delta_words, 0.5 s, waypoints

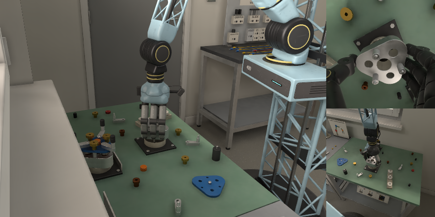R -19 488 968, 1 100 0, -7 0 -100, 89, tips 0 -58 176, 30 54 178, 0 54 178, -30 54 178. Base. Camera 562, 1 40 92, 100 -2 0

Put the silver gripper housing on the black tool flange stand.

R down 12 tipaway 0 close 15t500532496i500481499m500482499r500482499
